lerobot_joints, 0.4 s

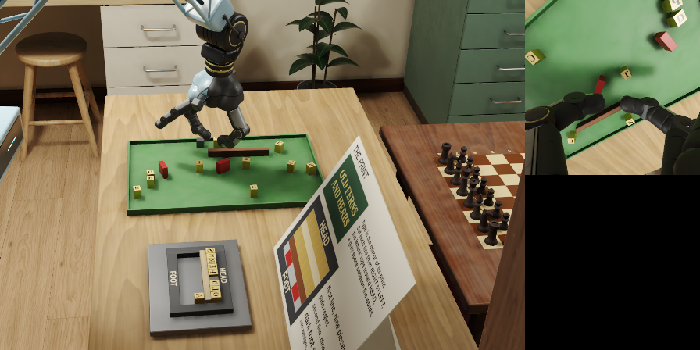R joints -4 38 35 110 -27 42 -99, 568 330 87, -6 3 -100, -89 45 7, 19, tips 0 -22 158, 30 125 157, 0 20 160, -30 125 157. Torso joints 514. Camera 698 -1245 1030, -1 84 -55, 100 3 3
{"j1.pos": -4.3, "j2.pos": 38.2, "j3.pos": 35.2, "j4.pos": 110.5, "j5.pos": -26.6, "j6.pos": 42.3, "j7.pos": -98.9, "grip.pos": 12, "thumb_x.pos": 0.0, "thumb_y.pos": -21.9, "thumb_z.pos": 158.1, "index_x.pos": 30.3, "index_y.pos": 125.0, "index_z.pos": 156.5, "middle_x.pos": 0.0, "middle_y.pos": 20.0, "middle_z.pos": 159.8, "ring_x.pos": -30.3, "ring_y.pos": 124.8, "ring_z.pos": 156.9, "t1.pos": 513.7}

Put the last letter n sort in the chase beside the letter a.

{"j1.pos": -10.5, "j2.pos": 46.6, "j3.pos": 40.5, "j4.pos": 100.8, "j5.pos": -34.8, "j6.pos": 49.4, "j7.pos": -116.6, "grip.pos": 12, "thumb_x.pos": 0.0, "thumb_y.pos": -22.2, "thumb_z.pos": 158.1, "index_x.pos": 30.3, "index_y.pos": 125.0, "index_z.pos": 156.5, "middle_x.pos": 0.0, "middle_y.pos": 20.1, "middle_z.pos": 160.3, "ring_x.pos": -30.3, "ring_y.pos": 125.0, "ring_z.pos": 156.8, "t1.pos": 513.8}
